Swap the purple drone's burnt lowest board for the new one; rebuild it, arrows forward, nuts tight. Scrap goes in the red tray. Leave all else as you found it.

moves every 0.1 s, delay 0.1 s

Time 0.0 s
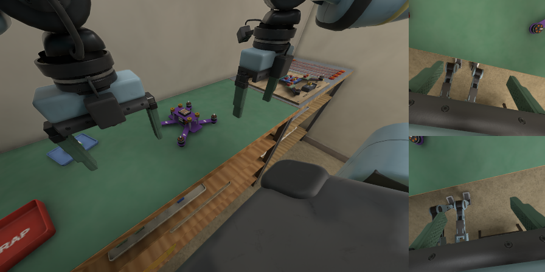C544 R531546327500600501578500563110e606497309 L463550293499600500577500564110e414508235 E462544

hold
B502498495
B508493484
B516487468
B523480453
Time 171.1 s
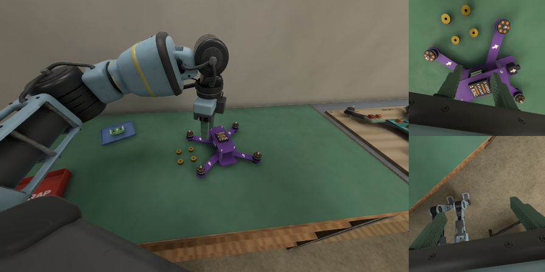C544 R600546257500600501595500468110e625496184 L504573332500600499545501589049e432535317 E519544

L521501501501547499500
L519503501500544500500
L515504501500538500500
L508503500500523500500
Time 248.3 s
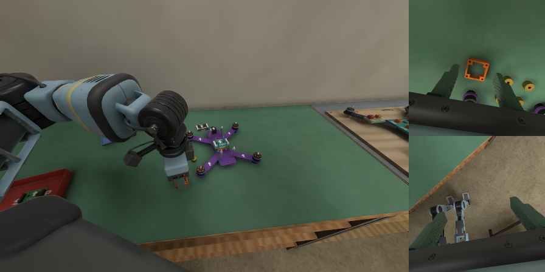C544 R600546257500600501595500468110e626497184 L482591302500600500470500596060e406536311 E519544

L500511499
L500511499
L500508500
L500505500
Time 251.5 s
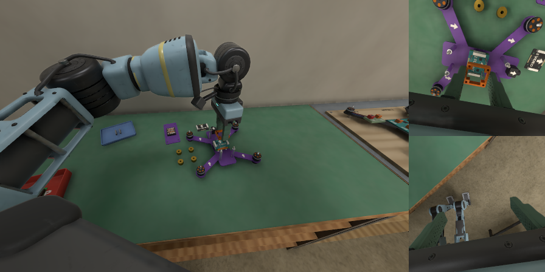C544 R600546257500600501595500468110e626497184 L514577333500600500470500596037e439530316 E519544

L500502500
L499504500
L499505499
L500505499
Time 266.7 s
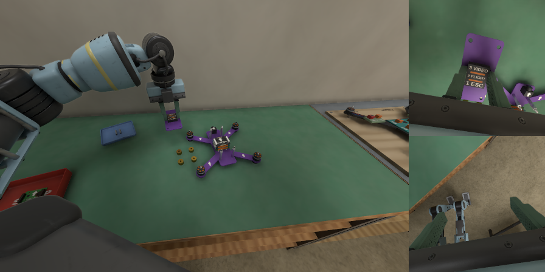C544 R600546257500600501595500468110e626497184 L473573352500600500595500530034e410532312 E519544

L545500479
L545500479
L545500478
L544500479
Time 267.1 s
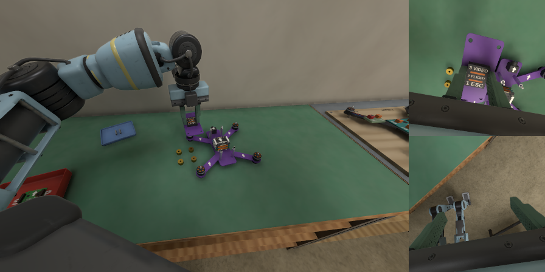C544 R600546257500600501595500468110e626497184 L493573343500600500595500530034e424532316 E519544

L542501480
L538501482
L530502486
L520504491
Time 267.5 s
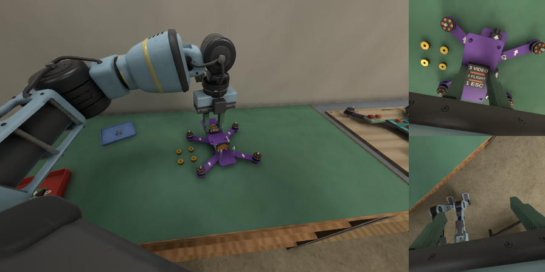C544 R600546257500600501595500468110e625497184 L510573335500600500595500530034e437531317 E519544

L509503496499501500500
L502501499
L500500500500500500500
hold
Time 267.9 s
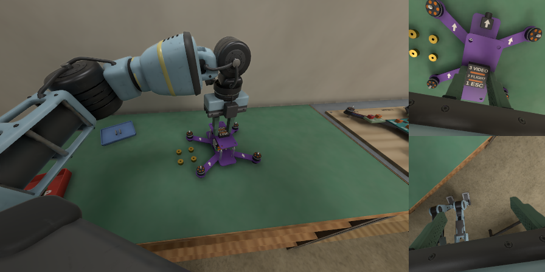C544 R600546257500600501595500468110e626497184 L514575333500600499596500529034e440532317 E519544

L500500500
L500504500e499499500
L500508501500499500500e499499500
L500506501e498502500
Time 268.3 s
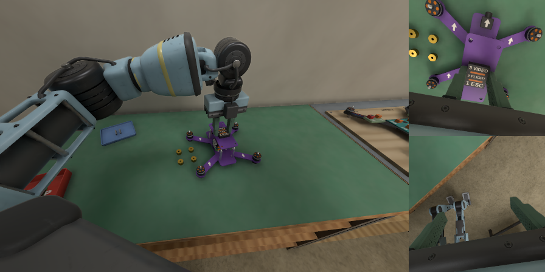C544 R600546257500600501595500468110e626497184 L514576333500600500595500530034e440532317 E519544

Le499501500
hold
hold
hold
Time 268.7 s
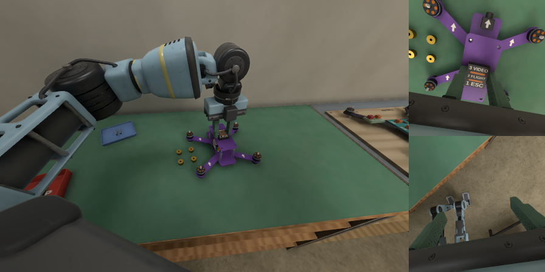C544 R600546257500600501595500468110e626497184 L514577334500600500595500530034e440532317 E519544

L500502500
L500505500
L500506500
L500505500
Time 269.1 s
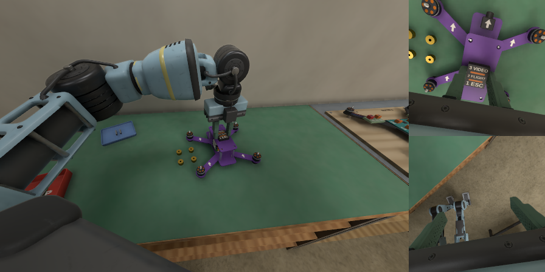C544 R600546257500600501595500468110e626497184 L514579334500600500595500530034e440533317 E519544

L500505500
L500506500
L500506499
L500507499
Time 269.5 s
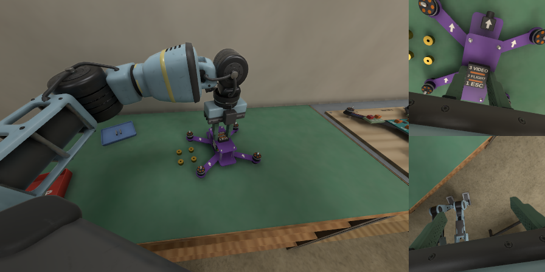C544 R600546257500600501595500468110e626497184 L514580334500600500595500531034e439534317 E519544

L500500500
hold
hold
hold
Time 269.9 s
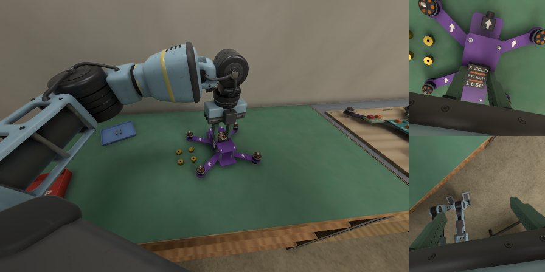C544 R600546257500600501595500468110e626497184 L514580334500600500595500531034e439534317 E519544

hold
hold
L500501499
hold
L499502499500501500500
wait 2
L500502500500500500500
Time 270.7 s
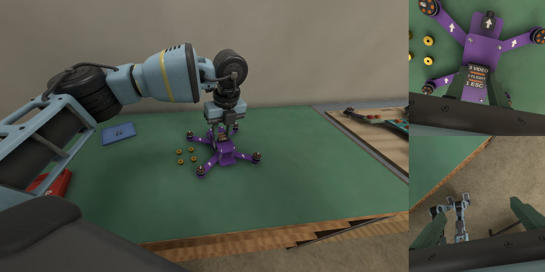C544 R600546257500600501595500468110e626497184 L514580333500600500595500530034e439534317 E519544

hold
L500503500
hold
hold
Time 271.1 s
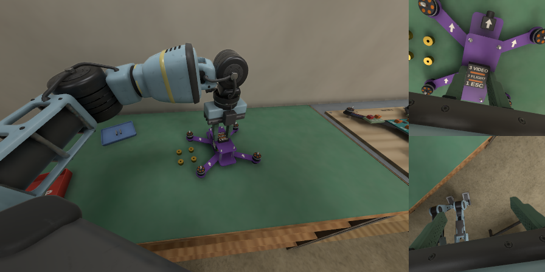C544 R600546257500600501595500468110e626497184 L514581334500600501595500530034e439534317 E519544

hold
hold
L500502500
hold
hold
hold
L500500500500500500500
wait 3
L500500500500500500510
hold
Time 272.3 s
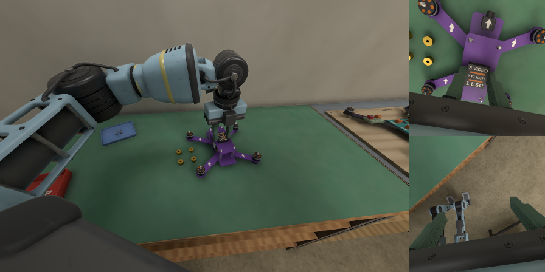C544 R600546257500600501595500468110e626497184 L514581333500600501595500530035e439534317 E519544

hold
hold
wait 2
L500491500499498500500
L499484499499493500500
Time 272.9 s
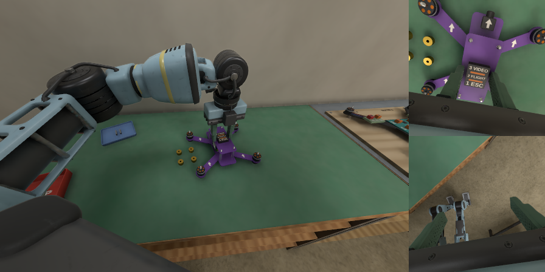C544 R600546257500600501595500468110e626497184 L514580333500600501595500530044e439533317 E519544

L494484497500478500500
L488489494500462500500
L484493492500454500500
L483496492499452500500
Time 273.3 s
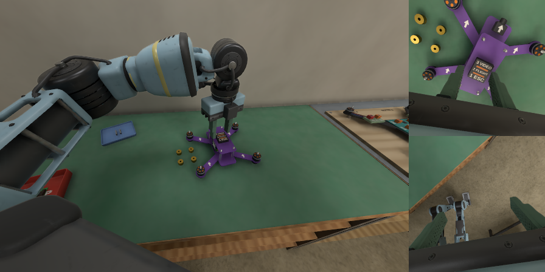C544 R600546257500600501595500468110e626497184 L510574332500600500576500565044e435531317 E519544

L483498491499452500500e481493498
L483499491500452501500
L483500491500452501500
L483500491500452500500
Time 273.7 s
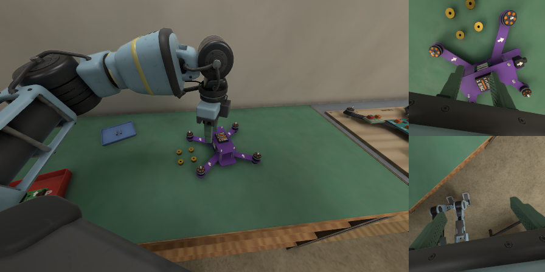C544 R600546257500600501595500468110e626497184 L503574328500600500514500599044e427528316 E519544

L483500491500453500500
L483501491499452500500
L483503491499452500500e483496496
L484504492499454501500e483493495
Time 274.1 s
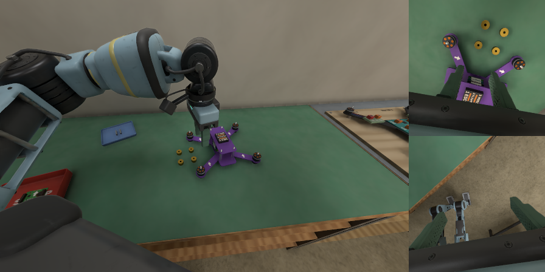C544 R600547257500600501595500468110e626497184 L496574324501600500446500584044e419527314 E519544

L487508493500458501500e488499497
L491514495500465501500e489503498
L495523498500480500500
L498530499500493500500
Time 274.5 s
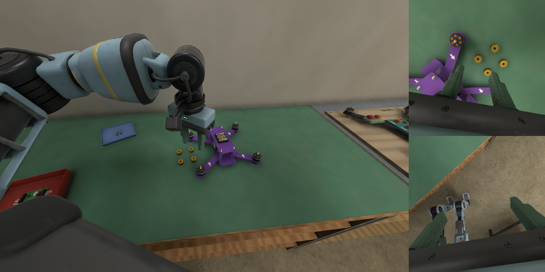C544 R600546257500600501595500468110e626497184 L491578321500600500409500542044e414527313 E519544

L500526500
L500520500
L501511500
L500504500
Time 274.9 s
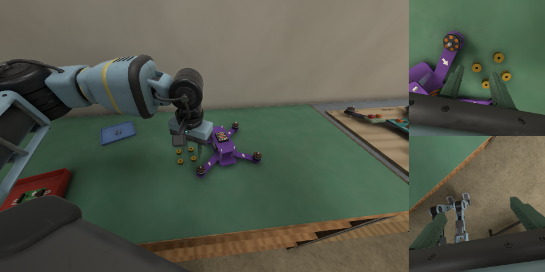C544 R600546257500600501595500468110e626497184 L491588320500600500408500540044e414532314 E519544

hold
hold
L500506500499500500486
L500512500
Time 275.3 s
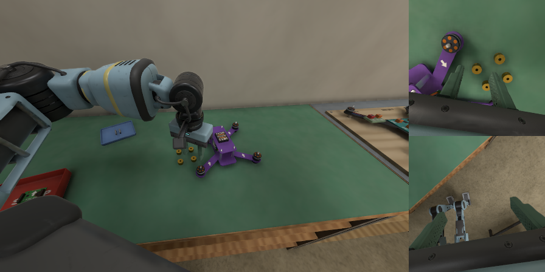C544 R600546257500600501595500468110e626497184 L491590321500600500408500540038e414532314 E519544

L500513500500500500500
L500509500
hold
hold
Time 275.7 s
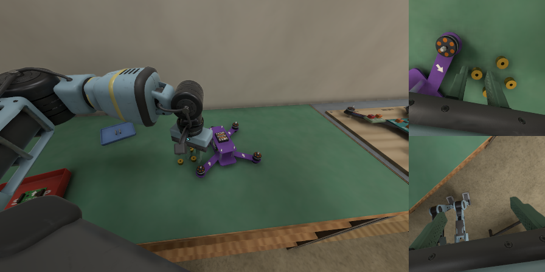C544 R600546257500600501595500468110e626497184 L491594320500600500408500540030e414534314 E519544

L500500500
hold
L500500500500500500484
hold
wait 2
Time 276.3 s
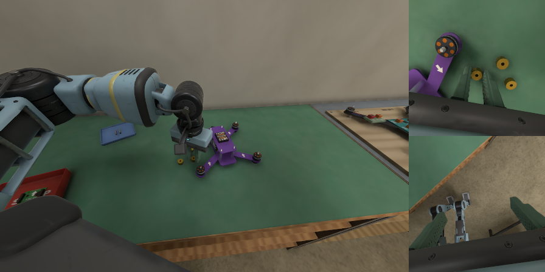C544 R600546257500600501595500468110e626497184 L491594320500600500408500540017e414534314 E519544

hold
L500500500500500500495
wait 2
L500488500
L500475500
L500463500
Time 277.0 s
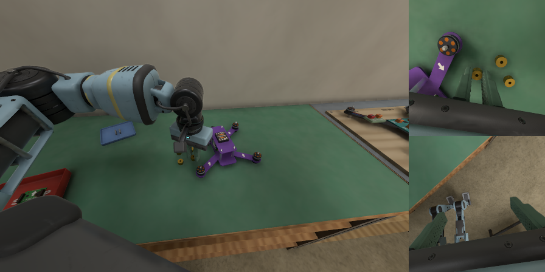C544 R600546257500600501595500468110e626497184 L491588320500600500408500540017e414532314 E519544

L501458500500498500500e502478497
L507461500500486500500e509477498
L516469501500472500500e517480500
L526482501499461501500e527484502
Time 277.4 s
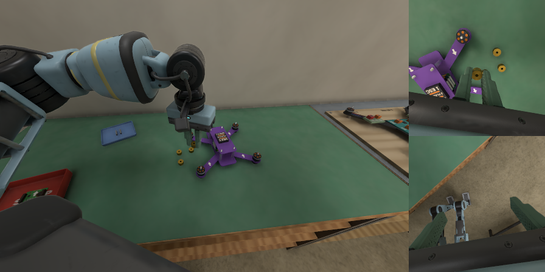C544 R600546257500600501595500468110e626497184 L494573321500600500402500520017e418524313 E519544

L534491501500454501500
L537497501500452500500
L538499501500452500500
L537501501500452500500
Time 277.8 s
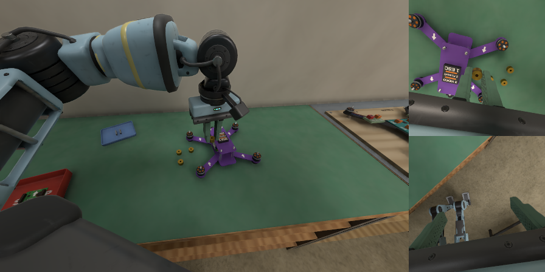C544 R600546257500600501595500468110e626497184 L509570322500600500412500452017e433520314 E519544

L536501501500453500500
L530500501500462500500
L522500501500472500500
L512500500500484500500
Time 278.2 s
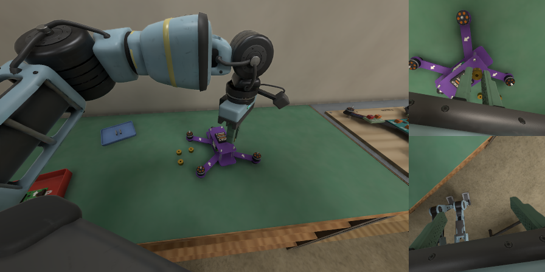C544 R600546257500600501595500468110e626497184 L522571322500600500452500412017e446518313 E519544

hold
hold
hold
L499509500e498500500
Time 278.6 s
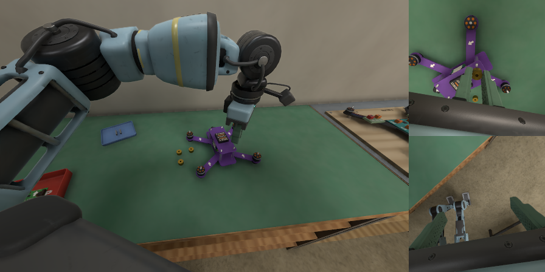C544 R600546257500600501595500468110e626497184 L523571322500600500457500410017e447517313 E519544

L499517500
L499517501
L500512501
L500507500
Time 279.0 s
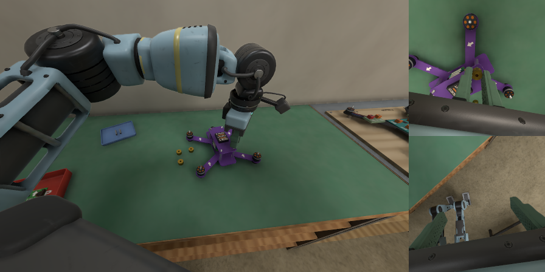C544 R600546257500600501595500468110e626497184 L523577322500600499457499410017e447519313 E519544

hold
hold
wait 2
L500502500
L500503500
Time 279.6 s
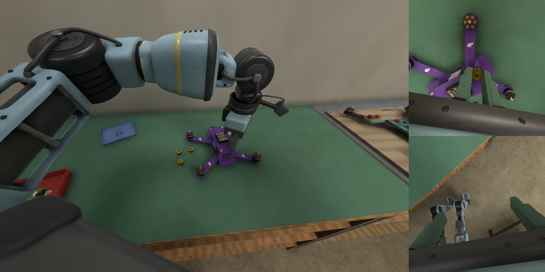C544 R600546257500600501595500468110e626497184 L523578322500600500457500410017e447520314 E519544

L500503500
L500503500
L500504500
L499505500500500500500
L499506500
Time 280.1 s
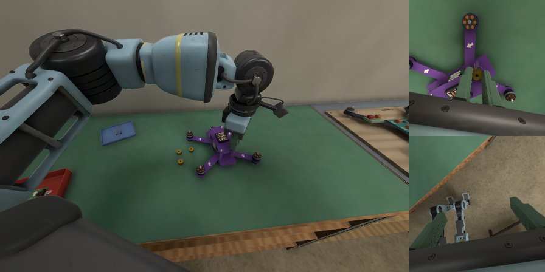C544 R600546257500600501595500468110e626497184 L523578322500600500457500410017e447520314 E519544

L500500500
hold
hold
hold
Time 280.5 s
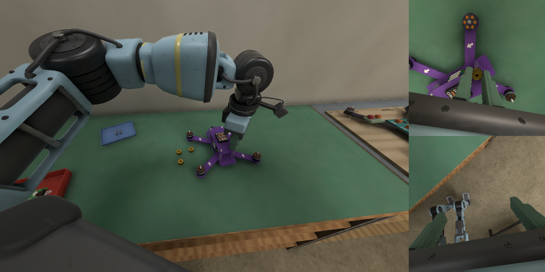C544 R600546257500600501595500468110e626497184 L523578322500600500457500410017e447520314 E519544

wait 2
L499500500500523500500
L500500500500547500500
L500500500500556500500
L500500500500557499500
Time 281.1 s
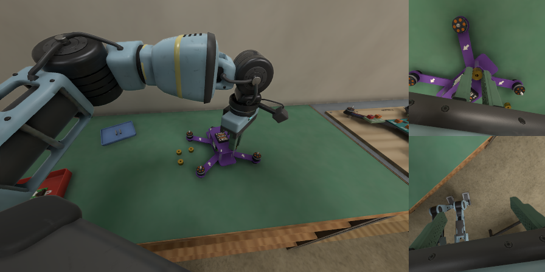C544 R600546257500600501595500468110e626497184 L523578322500600500422500437017e447523314 E519544

L500500500500557499500
L500500500500557499500e499504501
L500500500500557499500
L500500500500557499500
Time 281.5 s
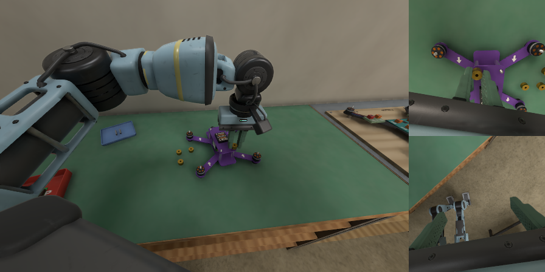C544 R600546257500600501595500468110e626497184 L523579322500600500401500517017e446525315 E519544

L500500500500557499500
L500500501500557499500
L500500500500557499500
L500500500500557499500
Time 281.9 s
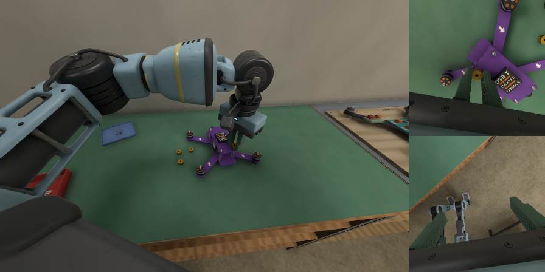C544 R600546257500600501595500468110e626497184 L523579322500600500448500585017e447529316 E519544

L500500500500557499500e499504501
L500500500500557499500
L500500500500557499500
L500500500500557499500
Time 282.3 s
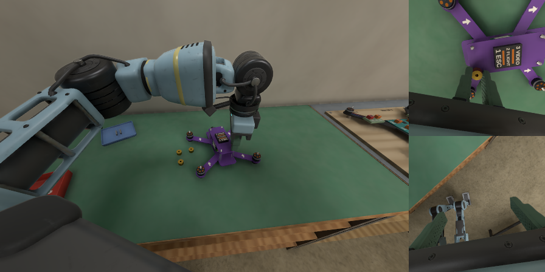C544 R600547257500600501595500468110e626497184 L523579322500600500530500595017e447531316 E519544

L500500500500557500500e499501500
L500500500500557500500
L500500500500557499500
L500500500500558499500
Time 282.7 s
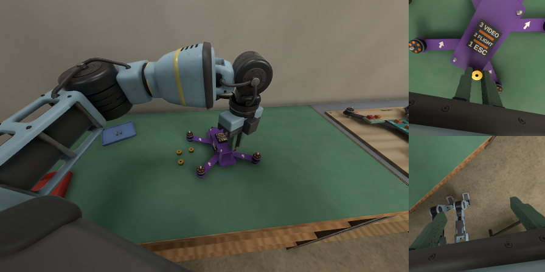C544 R600547257500600501595500468110e626497184 L523579322500600500591500540017e447533316 E519544

L499500500501557499500
L500500501501557499500
L500500501501557500500
L500500500500557500500
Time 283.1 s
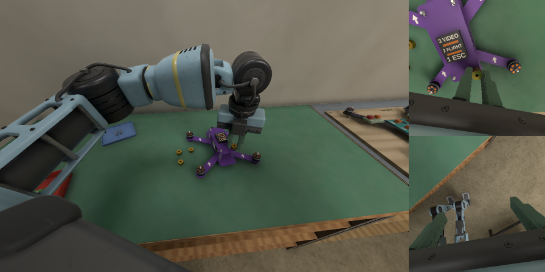C544 R600547257500600501595500468110e626497184 L523579322500600500590500457017e447535317 E519544

L499500500500557499500e498500500
L499500500500553499500
L500500500500534500500
hold
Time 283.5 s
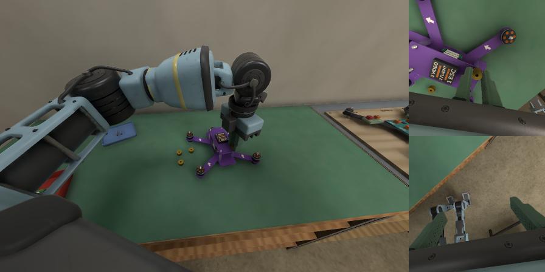C544 R600547257500600501595500468110e626497184 L523580323500600500534500406017e447536317 E519544

L500500500500502500500
hold
L500500501500500500510
L500500501500500500508
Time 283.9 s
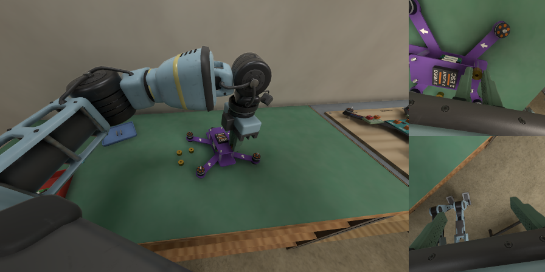C544 R600547257500600501595500468110e626497184 L523580323500600500529500404017e447536317 E519544

hold
hold
L500500499500496500500
L500500499500476500500
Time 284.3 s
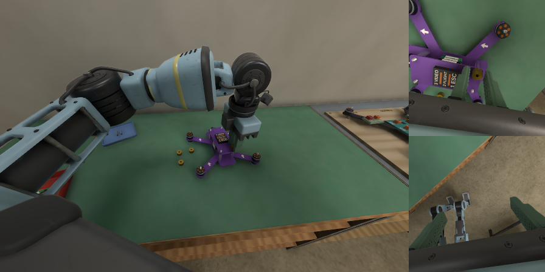C544 R600547257500600501595500468110e626497184 L523580323500600500531500405025e447536317 E519544

L500500500500454500500
L500500500500443501500
L500500500500442501500
L500500500500442500500
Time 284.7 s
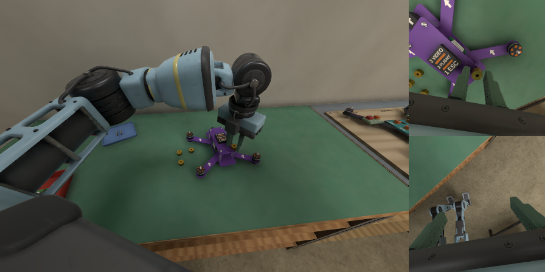C544 R600547257500600501595500468110e626497184 L523580323500600500588500453025e447535317 E519544

L500500500500441500500e500496500
L500500500500441501500
L500500500499442500500
L500499500500442500500
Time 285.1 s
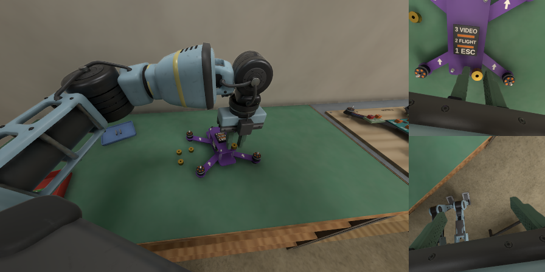C544 R600546257500600501595500468110e626497184 L523579322500600500593500537025e447533316 E519544

L500500500500441500500
L501500500500441500500e499493499
L500500500500441501500
L500500500500442501500
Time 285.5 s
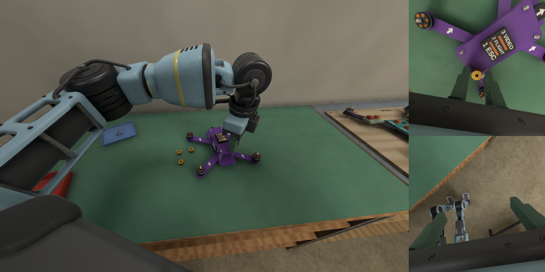C544 R600548258500600501595500468110e626497184 L523580323500600500530500595025e447532316 E519544

L500502500499442500500
L500500500500441500500
L499500500500441500500
Re499500500 L500500499500441500500e500493499
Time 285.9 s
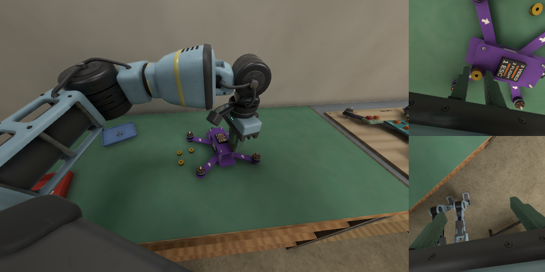C544 R600548257500600501595500468110e626497184 L523580323500600500446500584025e446531316 E519544

L500500500500442501500
L500499500500442501500
L500499500500441500500
L500500500500441500500
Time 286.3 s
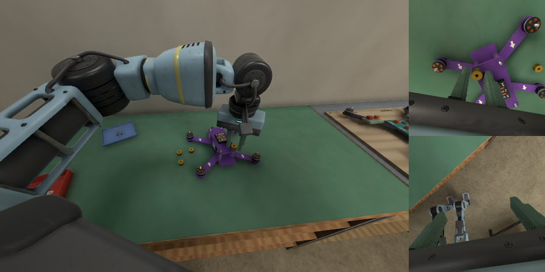C544 R600547257500600501595500468110e626497184 L523580322500600500401500513025e446528316 E519544

L500500500499442500500
L501500500499442500500e500491498
L500500500500442501500
L500500500500441501500
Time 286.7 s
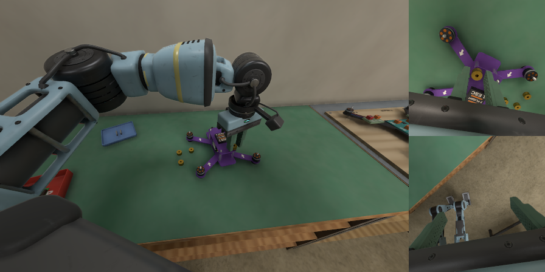C544 R600547257500600501595500468110e626497184 L523579322500600500426500433025e446524315 E519544

L500500500500445501500
L500500500500465500500
L500500500
hold
